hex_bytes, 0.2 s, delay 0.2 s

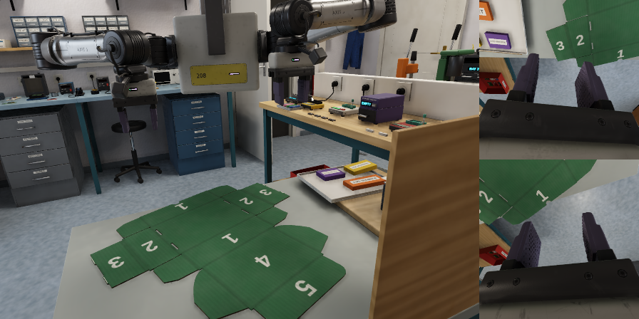R -244 157 699, 0 100 1, -97 0 -25, 55. L 118 114 728, 1 100 0, -97 1 -22, 48. Camera 429, -2 34 94, 100 5 0

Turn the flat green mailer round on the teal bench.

87583FA068047F96DEFFF6C8910A1680C8016F2FED
